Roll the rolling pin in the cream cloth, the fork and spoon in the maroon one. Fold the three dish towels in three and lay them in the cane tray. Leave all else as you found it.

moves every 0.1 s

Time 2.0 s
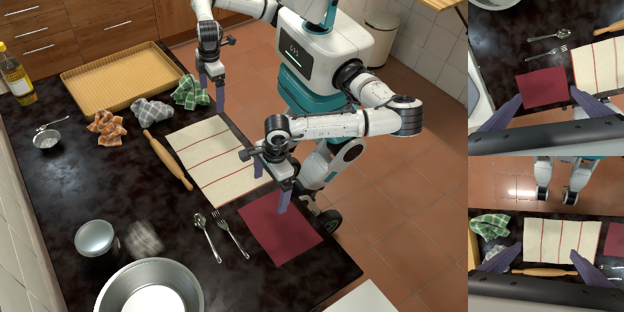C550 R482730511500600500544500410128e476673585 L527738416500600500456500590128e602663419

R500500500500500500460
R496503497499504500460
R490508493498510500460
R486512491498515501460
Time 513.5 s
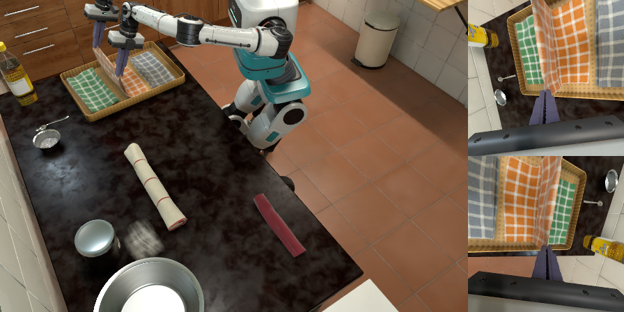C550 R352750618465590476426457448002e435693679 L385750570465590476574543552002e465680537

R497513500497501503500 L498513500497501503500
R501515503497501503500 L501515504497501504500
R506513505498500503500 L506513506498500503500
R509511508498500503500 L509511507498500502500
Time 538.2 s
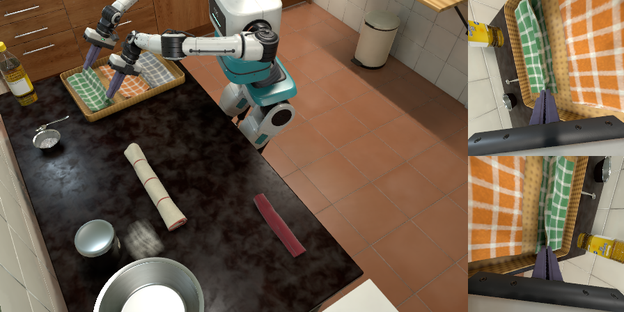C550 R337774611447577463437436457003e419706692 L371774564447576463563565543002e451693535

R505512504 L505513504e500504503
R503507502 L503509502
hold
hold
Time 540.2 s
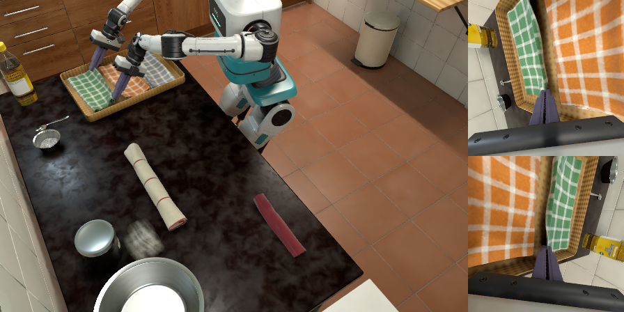C550 R341778614447577464437436456003e421707695 L375777567447577464563564544002e451693536

R500497501502499496500 L502499501501499498500
R500497500 L502499500
L501499500500500499500
hold
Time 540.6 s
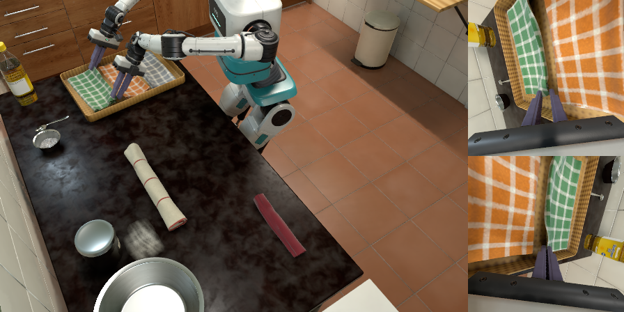C550 R341777614450579465435439455003e421705694 L376777567449579464564562545020e451693536

hold
hold
hold
hold
hold
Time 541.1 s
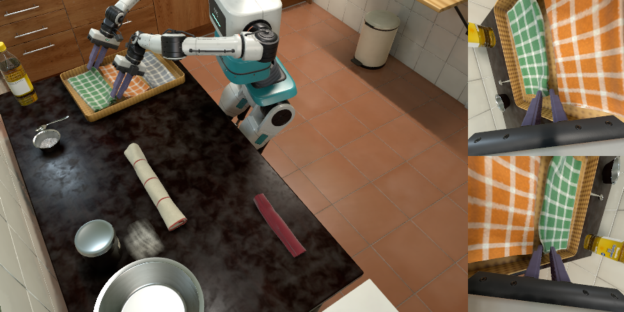C550 R341777614450579465435439455020e421705694 L376777567450579464564562545020e451693536

R507499504503501495500 L504499503504500495500
R513497508507501491500 L509497507508500490500
R514492507507500491500 L510492507507501490500
R513489507505500492500 L510489507505501493500
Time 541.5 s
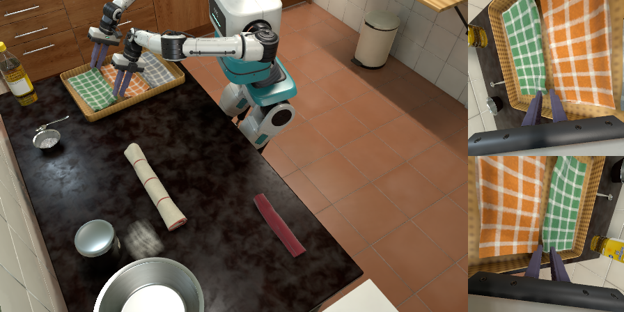C550 R345775616458586471429449451020e420703693 L379775569458586471571551549020e451692533

R510485506504500494500 L508485505504500495500
R507483504503500496500 L506482503503500496500
R507482503 L506482503
R507482504501500499500 L506483503501500499500
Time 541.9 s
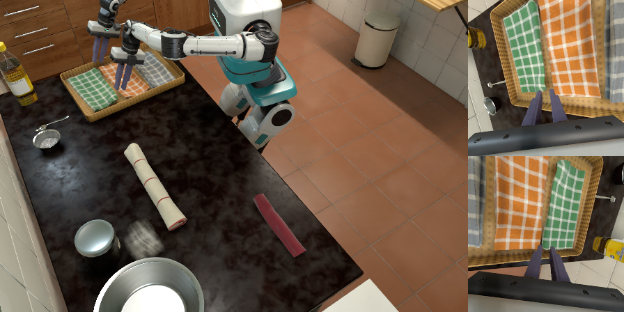C550 R349768618463589474426455449020e420699694 L382768571463590475574544551020e452688531

R507483504501500499500 L506483504e502487499
R507483503 L507483503500500499500
R509483503 L508483503
R509483504 L508483503
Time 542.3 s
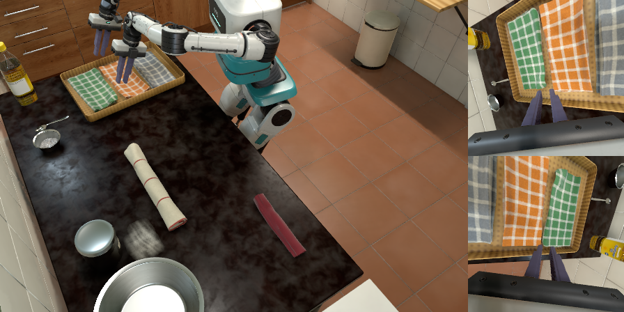C550 R352760620464590475426456449020e422696697 L385760573464590476574543551020e453683530

R509484504500500499500 L507483504500499499500
R508484504 L508484504
R508483503501500499500 L508484504
R509485503 L508485503
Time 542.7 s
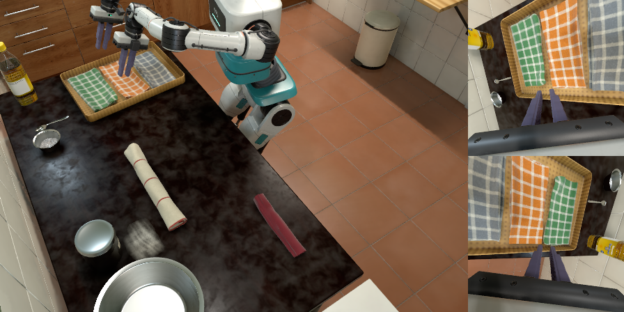C550 R356753621465590476425457449020e423693699 L389753574465590476574543552020e454679530

R506491502 L505491502
hold
hold
hold
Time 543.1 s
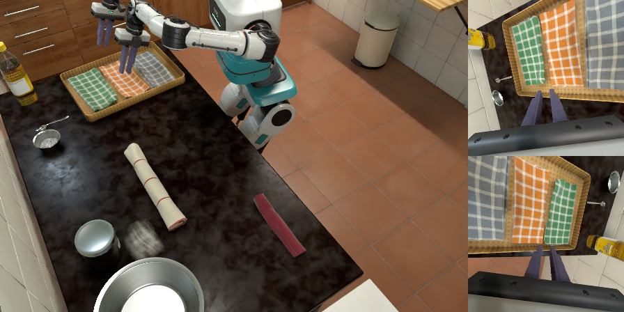C550 R358750622465591476425458449020e424693700 L390751575465590476574543552020e455678529

hold
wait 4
R514490510501500498540 L515490509502500498540
R528481520503500496540e513490518 L530480518504500496540e505485498
R533476524503500496540e515488519 L535476521504501495540e506481500
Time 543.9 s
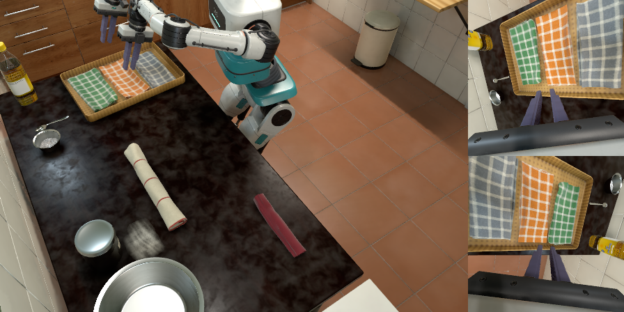C550 R363746626468592478424461448020e427691704 L396746579468592478575539553032e456675529

R532477523503500495540 L534477521503501495540e505485502
R532478523504500495540 L534478520503500495526e504488503
R533477524504500495526 L534478521503500495500e504488504
R533477524503500495500 L534477521504500494500
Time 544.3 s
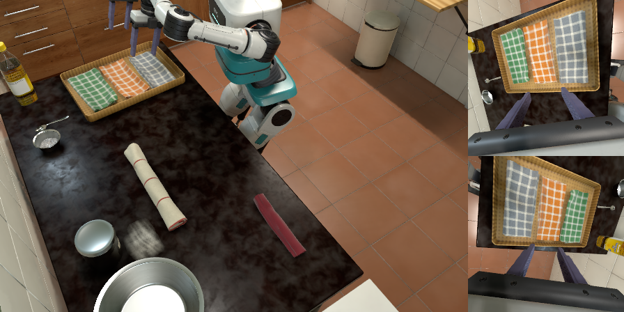C550 R378736636474595482422468446060e434688711 L412736587474595483578531554080e458669530

R530479522503499494500 L532479520503500495500
R519487513 L520488512502500497500
hold
L500500499
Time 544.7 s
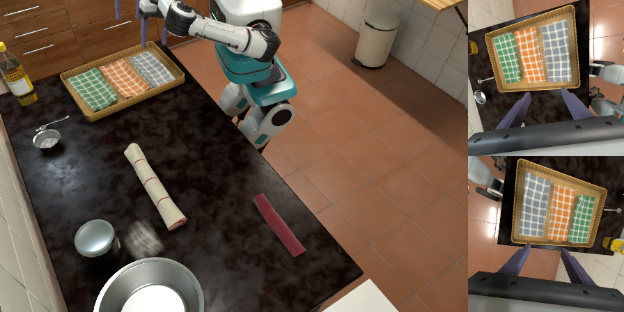C550 R387731642478596484421473445080e437687715 L421730593478597486580526555080e459666531

hold
hold
hold
L499500500
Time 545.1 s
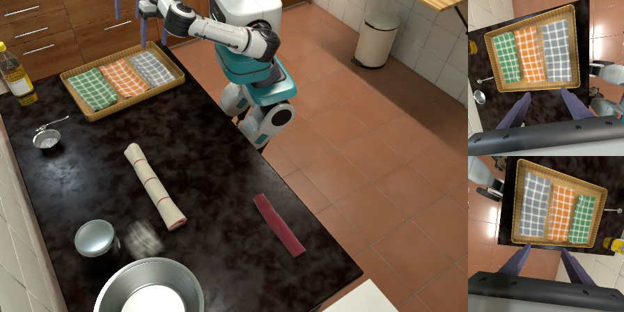C550 R386731642479596485421474445080e437687715 L421730593479597486580525555080e459666531

hold
hold
hold
hold
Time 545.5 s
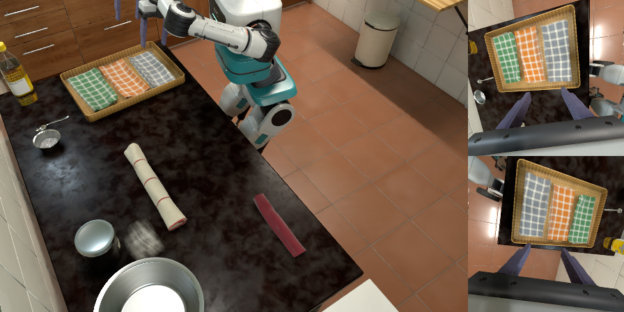C550 R386731642479596485421474445080e437687715 L421730593479597486580525555080e459666531

hold
hold
hold
hold
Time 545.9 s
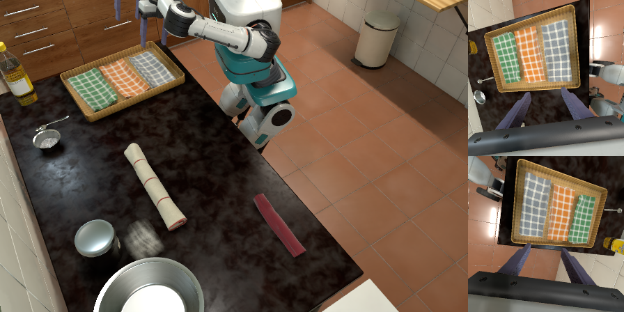C550 R386731642479596485421474445080e437687715 L421730593479597486580525555080e459666531

done
